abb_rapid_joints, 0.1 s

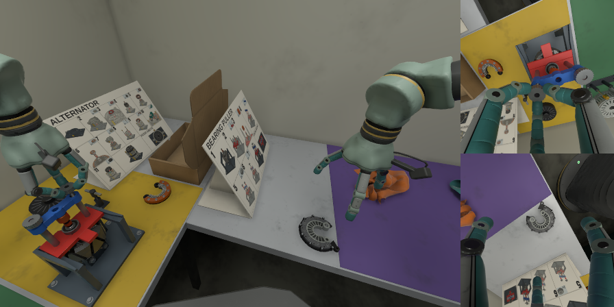R joints -24 134 16 119 -78 70 107, 392 -344 1028, 0 0 -100, 0 100 0, 142, tips 0 -82 147, 71 41 147, -71 41 147. L joints 94 53 -70 105 -139 145 160, 461 301 1063, 0 0 -100, -96 28 0, 22, tips 0 19 146, 17 -9 146, -16 -9 146. Torso joints 343. Base. Camera 111 -13 1390, 78 -12 -62, -15 -99 0
T_ROB_R: MoveAbsJ [-24.3,134.4,15.6,119.5,-78.0,69.7,107.5], vmax, fine, tool0;
T_ROB_R: g_MoveTo 142.1;
T_ROB_R: Set_thumb [0.0,-81.8,146.7];
T_ROB_R: Set_index [70.7,40.8,146.7];
T_ROB_R: Set_middle [-70.7,40.8,146.7];
T_ROB_L: MoveAbsJ [94.2,53.0,-70.3,104.8,-139.2,145.1,160.0], vmax, fine, tool0;
T_ROB_L: g_MoveTo 21.7;
T_ROB_L: Set_thumb [0.0,18.6,145.8];
T_ROB_L: Set_index [16.8,-9.3,145.8];
T_ROB_L: Set_middle [-16.4,-9.2,145.6];
Set_torso [342.7];
Set_base [0.0,0.0,0.0];

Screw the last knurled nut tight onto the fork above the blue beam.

T_ROB_L: MoveAbsJ [93.2,53.2,-69.9,105.3,-139.3,144.4,160.5], vmax, fine, tool0;
T_ROB_L: g_MoveTo 7.3;
T_ROB_L: Set_thumb [0.0,7.5,140.7];
T_ROB_L: Set_index [2.1,-0.7,137.9];
T_ROB_L: Set_middle [-2.6,-0.6,138.6];
Set_base [0.1,-0.1,0.0];
